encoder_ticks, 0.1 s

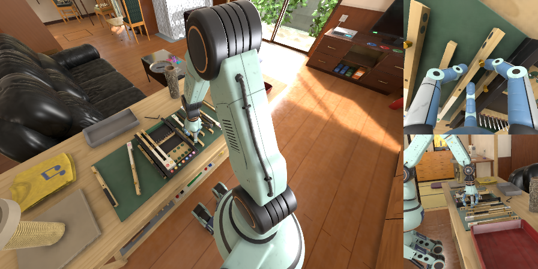R joints 17 23 119 7 28 -110, 375 -120 31, -1 1 -100, 4 100 1, 39, tips 0 -15 147, 29 17 147, -29 17 147. Torso joints 195. Base. Camera 28 159 673, 41 -40 -82, -70 -71 0
2238,2314,3400,2126,2371,792,39,0,-15,147,29,17,147,-29,17,147,195,0,0,2048

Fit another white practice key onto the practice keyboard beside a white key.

2238,2313,3401,2127,2371,792,37,0,-12,147,26,15,147,-26,15,147,195,0,0,2048
